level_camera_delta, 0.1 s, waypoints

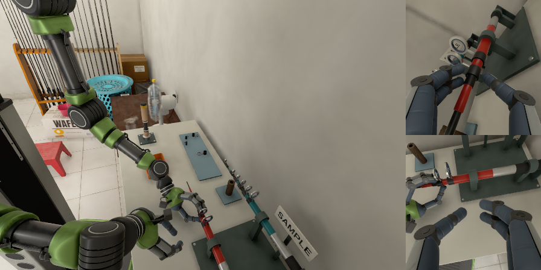R -30 570 266, 61 78 16, 28 -2 -96, 20, tips 0 -19 145, 12 18 146, -12 17 147. L 46 665 402, 81 -10 -58, -14 93 -35, 27, tips 0 22 145, 12 -22 146, -12 -22 147. Base. Camera 747, 5 61 79, 100 -9 0

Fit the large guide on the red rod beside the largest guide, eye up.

R499500500500500500501t500500500i500500500m500500500 L474492508500500500499t500501500i500501501m500500500 B500500500
